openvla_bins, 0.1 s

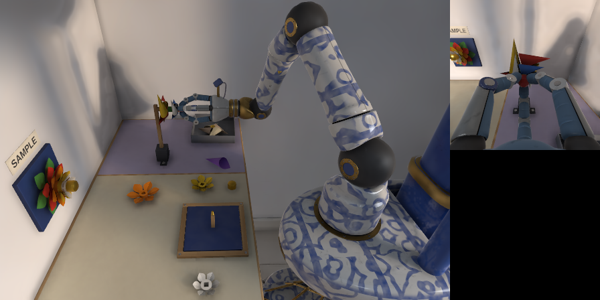R -136 -134 954, -100 1 -2, -2 -11 99, 11, tips 0 -15 147, 10 6 145, -13 5 145. Base. Camera 660, 0 -80 -59

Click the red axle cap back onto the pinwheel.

131 128 128 128 128 128 0 128 128 128 128 128 128 128 128 128 128 128 128
